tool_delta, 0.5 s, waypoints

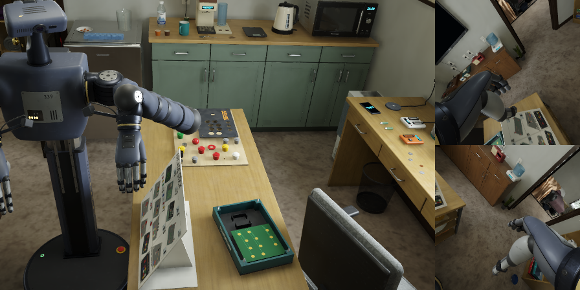R -530 777 857, 0 100 -1, 41 -1 -91, 96, tips 15 -12 123, 21 106 124, 4 106 125, -13 107 122, -28 104 102. L -198 696 845, 0 100 0, -16 0 99, 42, tips 15 -18 124, 21 -75 125, 4 -75 125, -12 -76 122, -28 -78 109. Base. Camera 1130, 4 55 83, 100 -7 0

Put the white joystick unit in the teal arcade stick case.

R503503501500500500500t500500500 L496499502500500500500t500500500i500500500m500500500r500500500l500500500 B500500627
